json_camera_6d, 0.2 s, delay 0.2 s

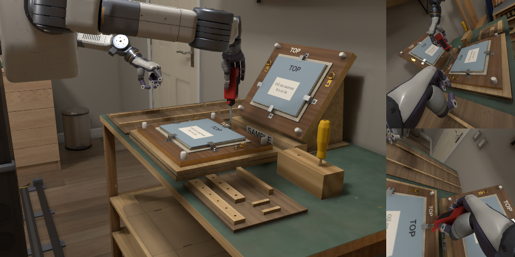R 129 -155 1400, 11 95 29, 11 -30 95, 33, tips 27 24 124, 20 74 126, 3 70 125, -12 66 120, -27 68 110. L -156 -150 1568, 19 97 13, -89 12 43, 5, tips 17 -33 106, 18 -61 108, 6 -43 74, -9 -40 65, -22 -39 59. Base. Camera 493, 0 -95 -30
{"right": {"position": [0.129, -0.155, 1.400], "rotation": [-0.988, 0.071, 0.134, 0.108, -0.299, 0.948], "gripper": 0.033, "thumb": [0.027, 0.024, 0.124], "index": [0.020, 0.074, 0.126], "middle": [0.003, 0.070, 0.125], "ring": [-0.012, 0.066, 0.120], "little": [-0.027, 0.068, 0.110]}, "left": {"position": [-0.156, -0.150, 1.568], "rotation": [-0.405, 0.202, -0.892, -0.894, 0.117, 0.432], "gripper": 0.005, "thumb": [0.017, -0.033, 0.106], "index": [0.018, -0.061, 0.108], "middle": [0.006, -0.043, 0.074], "ring": [-0.009, -0.040, 0.065], "little": [-0.022, -0.039, 0.059]}, "base": [0.000, 0.000, 0.000]}

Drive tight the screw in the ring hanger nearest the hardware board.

{"right": {"position": [0.128, -0.157, 1.397], "rotation": [-0.991, 0.127, -0.042, -0.078, -0.300, 0.951], "gripper": 0.019, "thumb": [0.019, 0.068, 0.104], "index": [0.020, 0.044, 0.115], "middle": [0.004, 0.058, 0.120], "ring": [-0.012, 0.062, 0.118], "little": [-0.027, 0.068, 0.110]}, "left": {"position": [-0.156, -0.150, 1.569], "rotation": [-0.405, 0.202, -0.892, -0.894, 0.117, 0.432], "gripper": 0.005, "thumb": [0.017, -0.033, 0.105], "index": [0.018, -0.061, 0.108], "middle": [0.006, -0.043, 0.073], "ring": [-0.009, -0.040, 0.066], "little": [-0.022, -0.039, 0.059]}, "base": [0.000, 0.000, 0.000]}
